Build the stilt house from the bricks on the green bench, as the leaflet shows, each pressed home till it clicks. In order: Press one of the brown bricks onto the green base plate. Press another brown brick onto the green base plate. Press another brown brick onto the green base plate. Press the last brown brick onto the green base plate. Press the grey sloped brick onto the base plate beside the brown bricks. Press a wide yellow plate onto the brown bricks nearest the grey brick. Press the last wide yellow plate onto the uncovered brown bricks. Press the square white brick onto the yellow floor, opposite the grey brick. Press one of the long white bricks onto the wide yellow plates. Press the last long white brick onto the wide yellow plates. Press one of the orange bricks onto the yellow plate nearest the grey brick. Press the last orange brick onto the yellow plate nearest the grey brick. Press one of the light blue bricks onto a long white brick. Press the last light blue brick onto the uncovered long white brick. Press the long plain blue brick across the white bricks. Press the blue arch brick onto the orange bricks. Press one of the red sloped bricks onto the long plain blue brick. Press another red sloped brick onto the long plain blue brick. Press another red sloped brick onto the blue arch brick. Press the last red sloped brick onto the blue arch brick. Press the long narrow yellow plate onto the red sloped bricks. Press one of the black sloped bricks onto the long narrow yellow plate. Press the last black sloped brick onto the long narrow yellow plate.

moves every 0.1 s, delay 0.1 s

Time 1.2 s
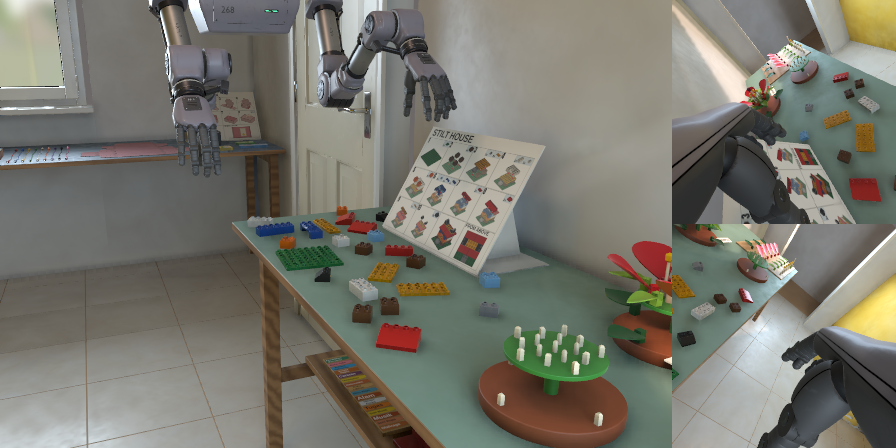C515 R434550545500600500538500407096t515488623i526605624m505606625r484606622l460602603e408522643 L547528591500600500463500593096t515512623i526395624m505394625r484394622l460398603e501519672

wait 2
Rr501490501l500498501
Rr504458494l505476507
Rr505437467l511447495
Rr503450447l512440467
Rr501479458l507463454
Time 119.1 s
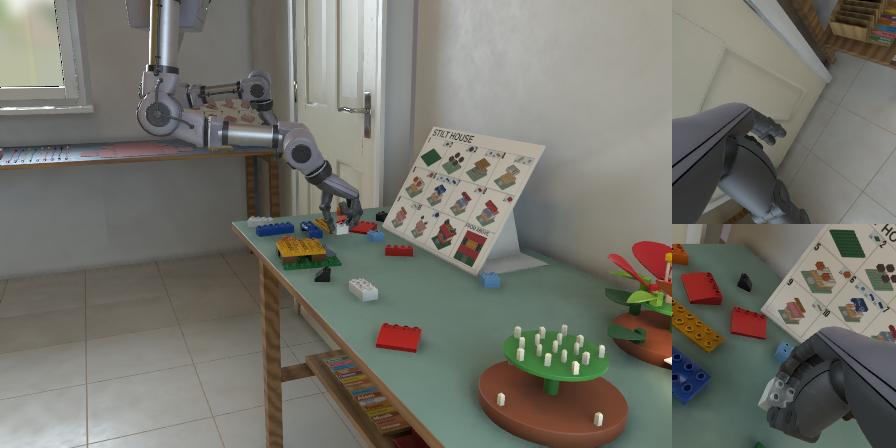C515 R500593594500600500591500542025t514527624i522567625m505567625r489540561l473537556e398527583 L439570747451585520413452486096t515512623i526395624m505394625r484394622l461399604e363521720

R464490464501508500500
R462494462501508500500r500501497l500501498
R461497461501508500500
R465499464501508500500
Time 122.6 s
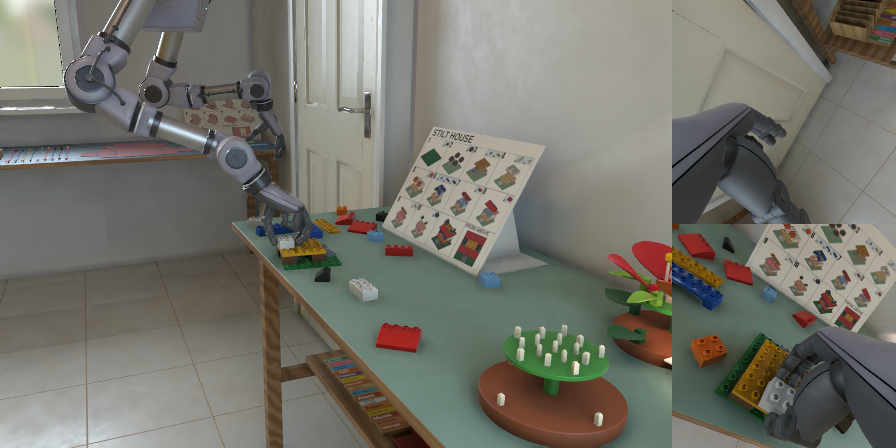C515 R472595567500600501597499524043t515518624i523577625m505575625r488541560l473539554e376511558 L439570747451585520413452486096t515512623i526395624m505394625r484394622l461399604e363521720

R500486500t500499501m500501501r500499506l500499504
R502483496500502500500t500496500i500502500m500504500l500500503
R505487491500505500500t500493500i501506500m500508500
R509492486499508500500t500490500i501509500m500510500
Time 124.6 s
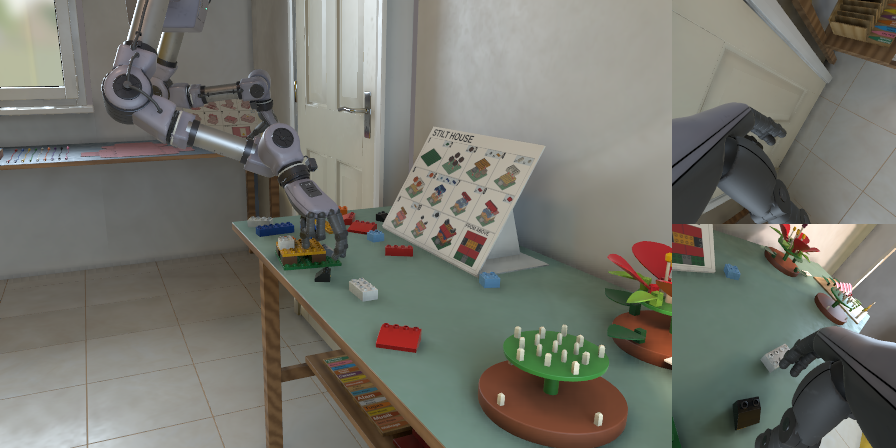C515 R494589531501600500567500426076t515501624i525592626m505592625r489540566l473538559e398517554 L439570747451585520413452486096t515512623i526395624m505394625r484394622l461399604e363521720

R514501478499518501500
R515501478500518501500
R515501477500516500500
R513501479499513500500
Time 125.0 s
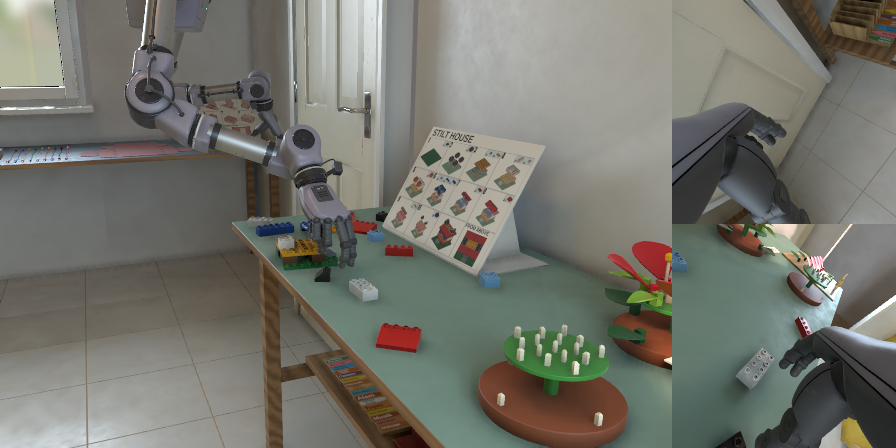C515 R500590521500600500546500411076t515501624i525592626m505592625r489540566l473538559e410519555 L439570747451585520413452486096t515512623i526395624m505394625r484394622l461399604e363521720

R510501483499509500500
R507500489500506500500
R503500495
R501500499
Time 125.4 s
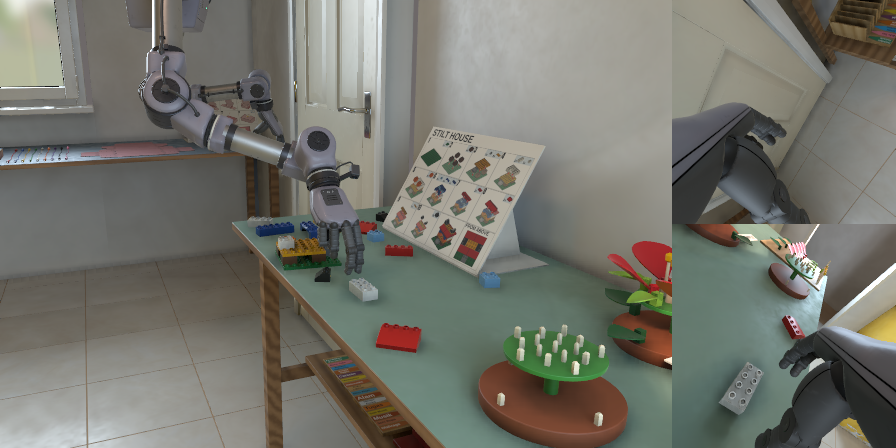C515 R503590516500600500537500407076t515501624i525592626m505592625r489540566l473538559e416519555 L439570746451585520413452487096t515512623i526395624m505394625r484394622l461399604e363521720

hold
hold
hold
R506504500
R513508500
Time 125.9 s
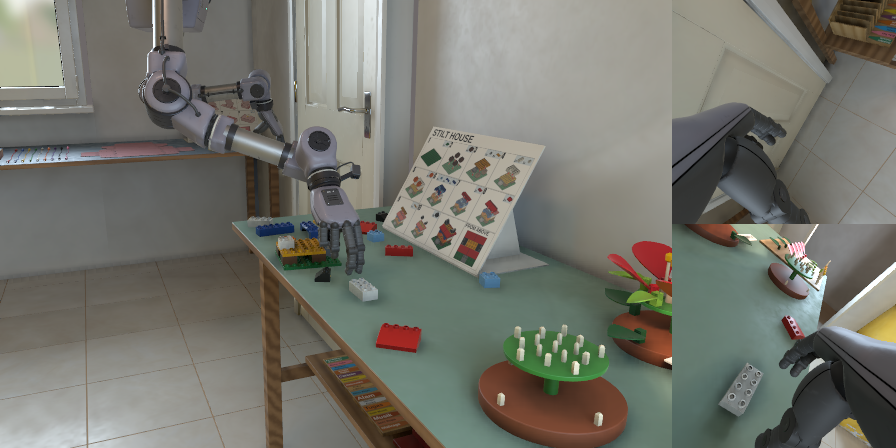C515 R503590516500600500537500407076t515501624i525592626m505592625r489540566l473538559e417519556 L439570746451585520413452487096t515512623i526395624m505394625r484394622l461399604e363521720

R519512501
R521515501
R516517500
R510518500
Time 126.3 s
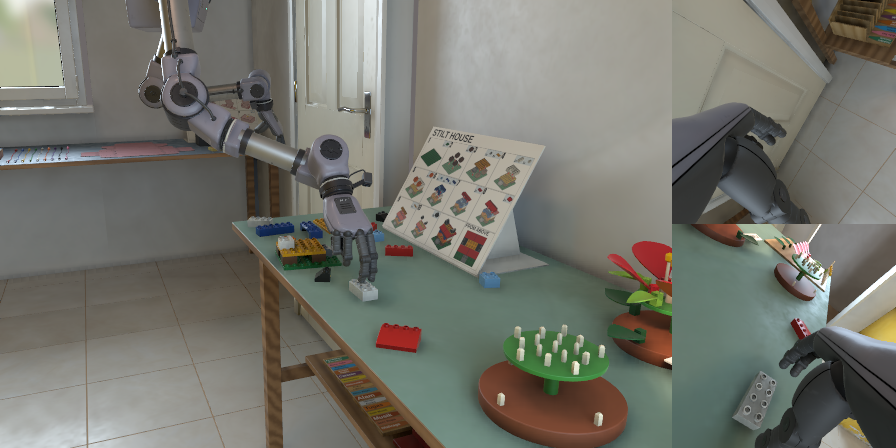C515 R511596516500600500538500407076t515501624i525592626m505592625r489540566l473538559e428521562 L439570746451585520413452486096t515512623i526395624m505394625r484394622l461399604e363521720

R504517500
R501515500
R500509500
hold
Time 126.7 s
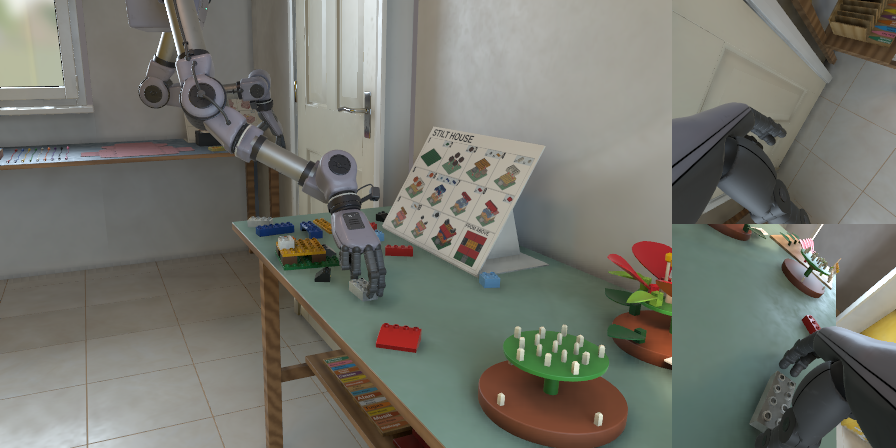C515 R513603516500600500538500407076t515501624i525592626m505592625r489540566l473538559e433521565 L439570747451585520413452486096t515512623i526395624m505394625r484394622l461399604e363521720

hold
R500500499t500502500m500498500
Rt500505500i500496500m500495500
hold
Rt500505500i500496500m500495500
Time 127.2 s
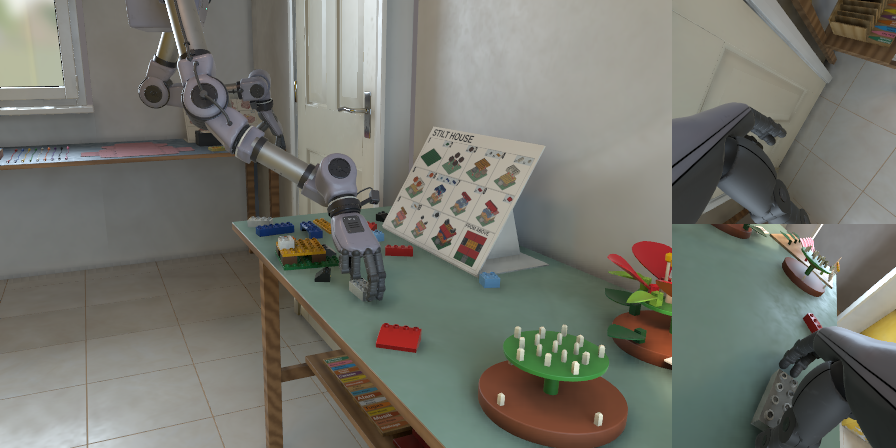C515 R513603516500600500538500407071t515504624i524590626m505589625r489540566l473538559e433521565 L439570746451585520413452486096t515512623i526395624m505394625r484394622l461399604e363521720

Rt500505500i500496500m500495500
Ri500496500m500495500
Rt500504500i500496500m500495500
R500498500t500499500i500496500m500500499
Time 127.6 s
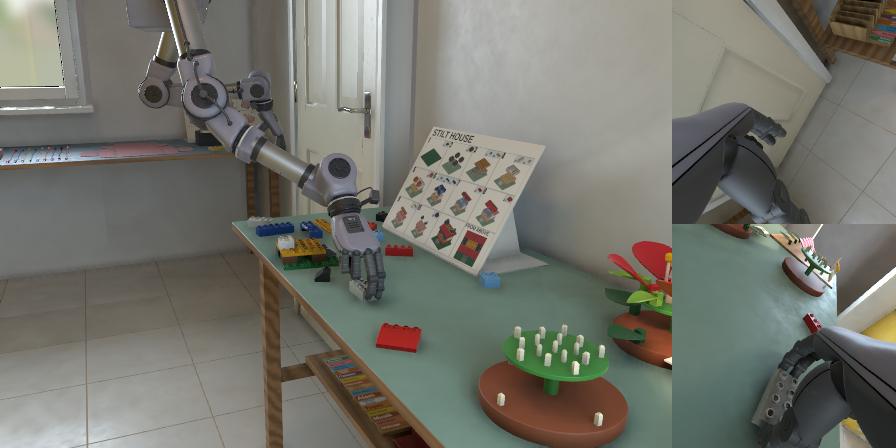C515 R513603516500600500538500407062t515508624i524585626m505584625r489540566l473538559e433521565 L439570747451585520413452486096t515512623i526395624m505394625r484394622l461399604e363521720

R500492500i500496500m500501500
R500486500t500501500i500501500m500499500
R498484502500498500500t501517499i500495500m500492499r500500499l500500499
R495486505500495500500t502533495i499487499m500484497r500500497l500500497
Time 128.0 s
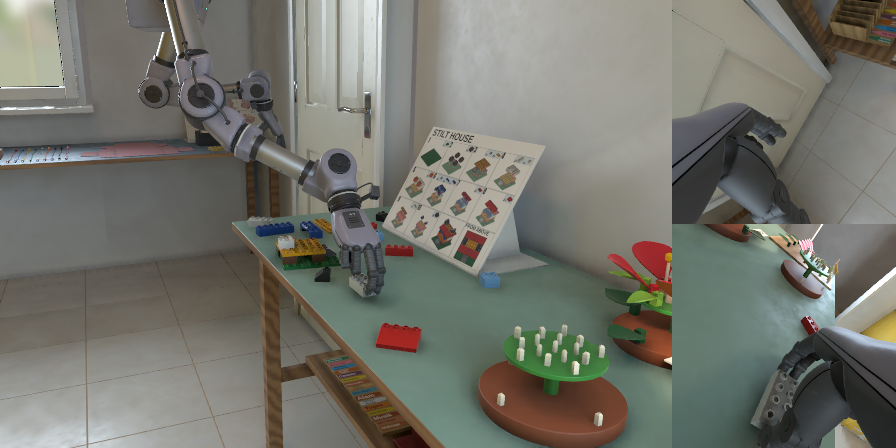C515 R513599516500600500538500407062t515507624i524584626m505584625r489540566l473538559e429521562 L439570746451585520413452486096t515512623i526395624m505394625r484394622l461399604e363521720

R491488510500492500500t503542490i498480497m500480495
R487491515500489500500t503540491m500479495r500500497l500500498
R485492518500486500500t504540489i498478496m500477494r500500497l500500498
R483493519500483500500l500500498
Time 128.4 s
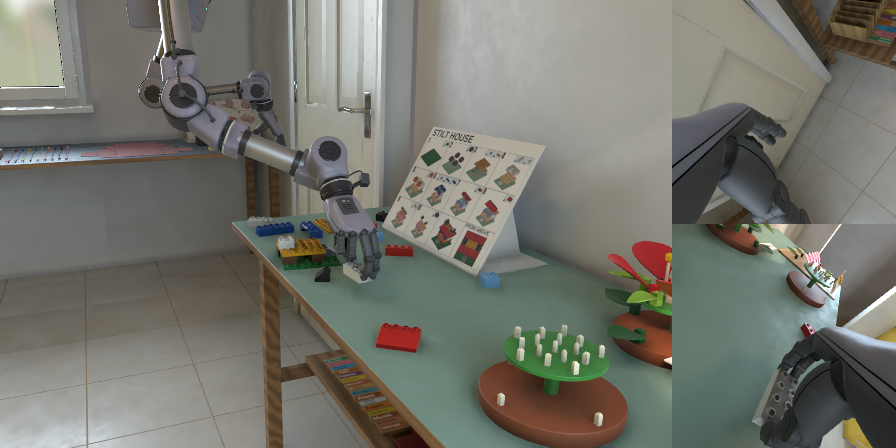C515 R509594521500600500550500413057t514511624i524583625m505583625r489540562l473538556e418521559 L439570747451585520413452486096t515512623i526395624m505394625r484394622l461399604e363521720

R484494519500482500500t505541489r500500497l500500498
R485495518501482500500
R486495517501482500500r500501497l500501498
R486496516500481500500
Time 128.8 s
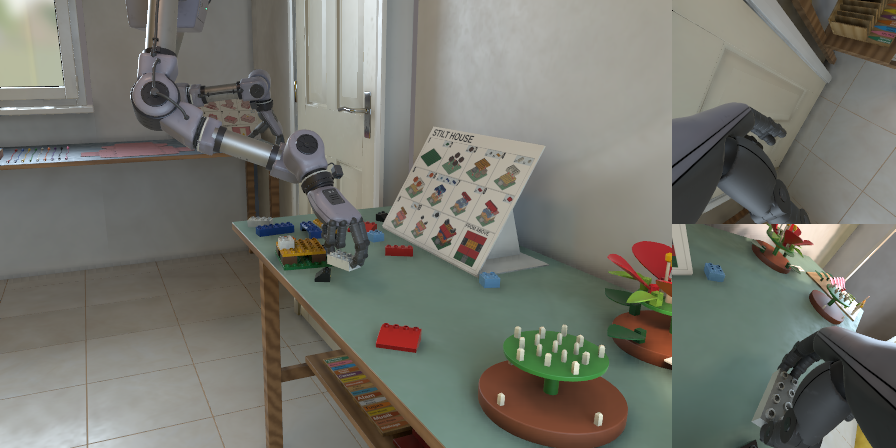C515 R502591529500600500571500429057t514510624i524582625m505582625r489540559l473538554e405519556 L439570747451585520413452486096t515512623i526395624m505394625r484394622l461399604e363521720

R486496516500481500500
R487496516501482500500r500501499l500501498
R487496515501482500500
R487497515501482500500
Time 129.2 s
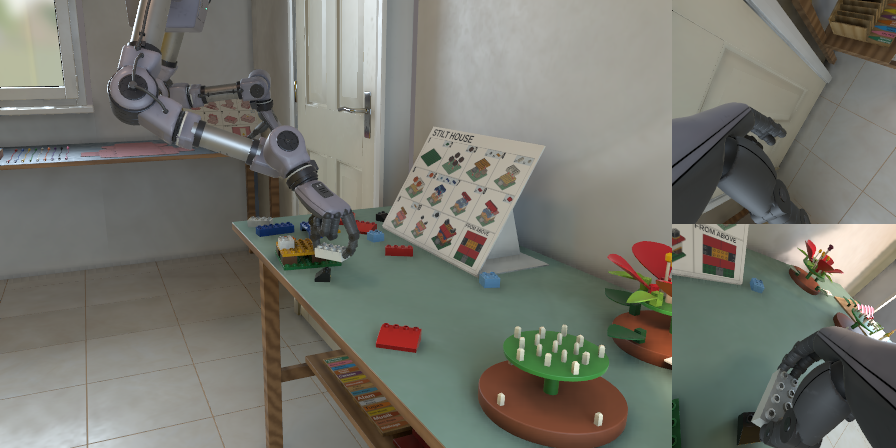C515 R497589536500600500587499451057t514510624i524582625m505582625r488541557l472539551e396515552 L439570747451585520413452486096t515512623i526395624m505394625r484394622l461399604e363521720

R487496516501482500500r500502499l500501500
R487496516500482500500
R487496516500482500500
R486497516501482500500
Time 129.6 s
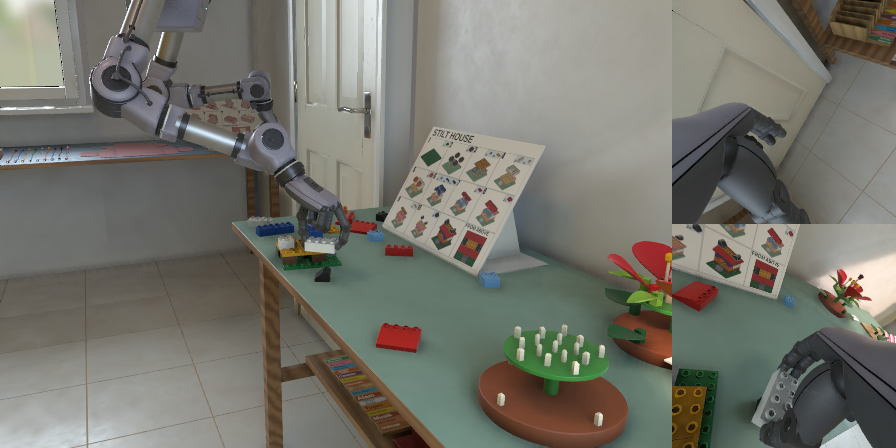C515 R491588543500600499597500476057t514510624i524582625m505582625r488543556l472540551e390511549 L439570746451585520413452487096t515512623i526395624m505394625r484394622l461399604e363521720

R485496517501482500500
R484496518501481500500
R484496519501482500500
R484497519500484500500
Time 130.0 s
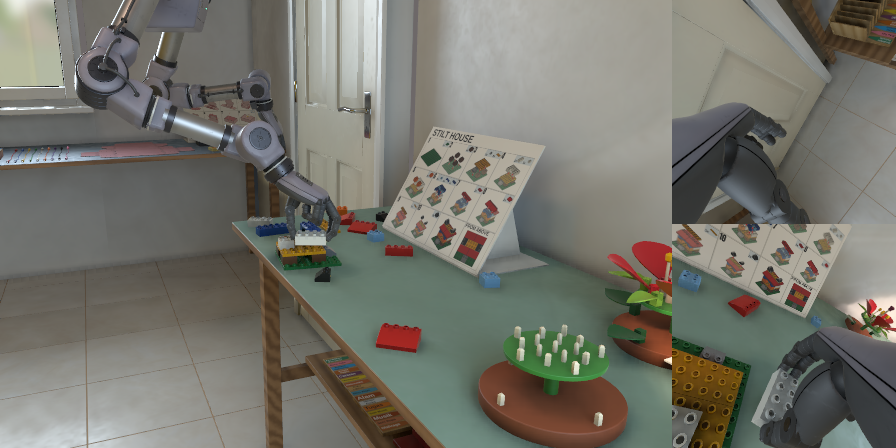C515 R485586551501600500600499504057t514510624i524582625m505582625r488543555l472540551e385507545 L439570747451585520413452486096t515512623i526395624m505394625r484394622l461399604e363521720

R485498518500487500500
R487500516501489500500
R491503511501493500500
R495506506500496500500
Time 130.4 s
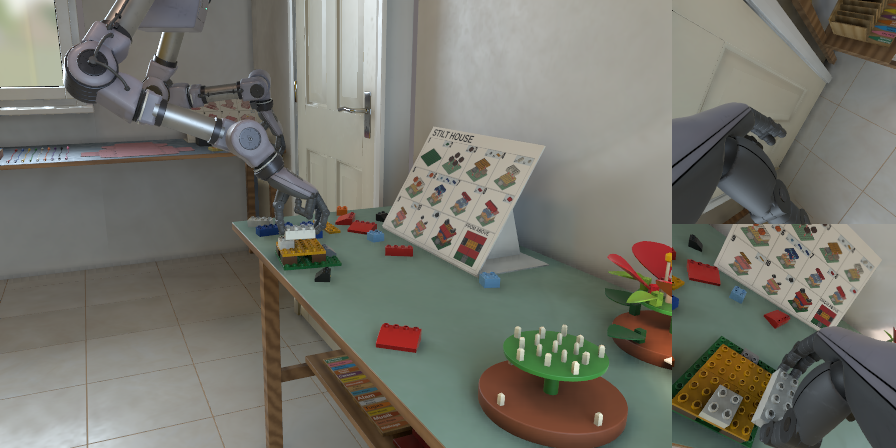C515 R479586558501600501598499522057t514510624i524582625m505582625r488543555l472540551e381505546 L439570747451585520413452486096t515512623i526395624m505394625r484394622l461399604e363521720

R497506503
hold
hold
hold
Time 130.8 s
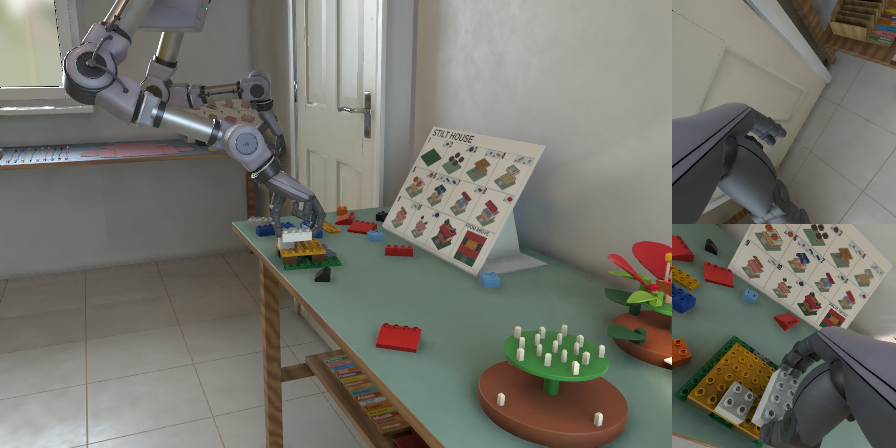C515 R478588560501600500597499524057t514510624i524582625m505582625r488543555l472540551e381506547 L439570746451585520413452486096t515512623i526395624m505394625r484394622l461399604e363521720

hold
R500505501498500500500
R499511502496500500500
R499512502
R499510501
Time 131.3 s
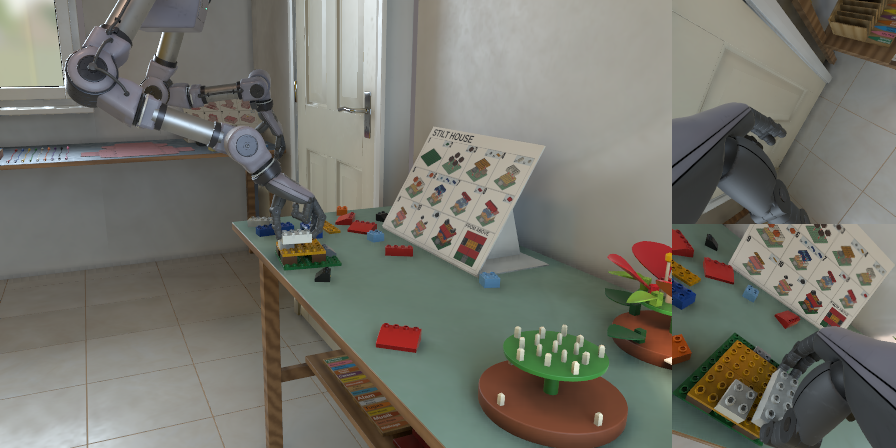C515 R478591560501600497597500524057t514510624i524582625m505582625r488543555l472540551e381509551 L439570747451585520413452486096t515512623i526395624m505394625r484394622l461399604e363521720

R500506501
R499504503
R500503503
R500502501t506542489i498479497
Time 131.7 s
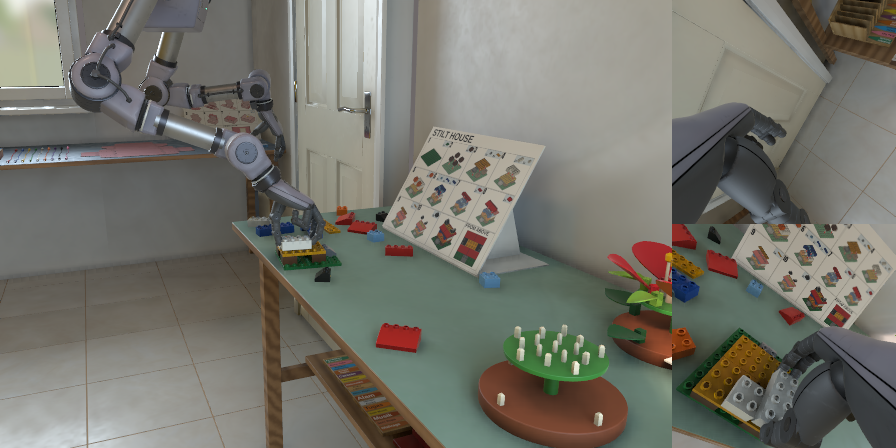C515 R478593561501600497597500524057t514510624i524582625m505582625r488543555l472540551e381511554 L439570747451585520413452486096t515512623i526395624m505394625r484394622l461399604e363521720

R501502500
R500503500
R500505501
R499506501
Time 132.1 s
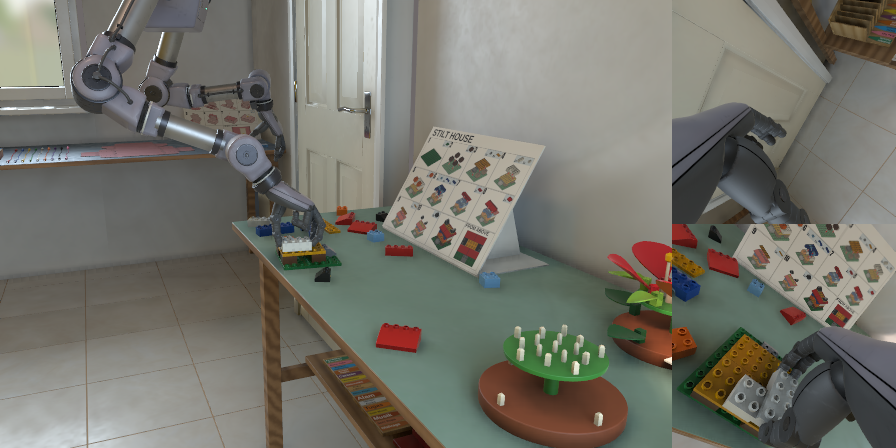C515 R478594561501600497597500524057t516510624i524582625m505582625r488543555l472540551e381512554 L439570746451585520413452487096t515512623i526395624m505394625r484394622l461399604e363521720

R498507501
R498509501500500500500
R498511501
R497512501t503542489m500480495
